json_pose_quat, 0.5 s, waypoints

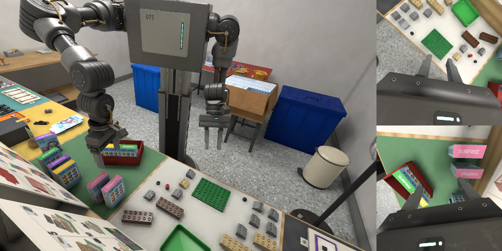R 547 -71 132, -1 0 -100, 100 -2 -1, 86. L 423 287 159, 57 13 -81, 23 -97 0, 36. Base. Camera 935 256 592, -81 -11 -57, -20 98 8
{"right": {"position": [0.547, -0.071, 0.132], "rotation": [0.003, -0.715, -0.699, 0.002], "gripper": 0.086}, "left": {"position": [0.423, 0.287, 0.159], "rotation": [0.034, -0.945, -0.113, -0.306], "gripper": 0.036}, "base": [0.000, 0.000, 0.000]}

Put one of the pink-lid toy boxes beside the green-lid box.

{"right": {"position": [0.625, -0.022, 0.132], "rotation": [0.000, -0.798, -0.603, 0.001]}, "left": {"position": [0.423, 0.287, 0.158]}}
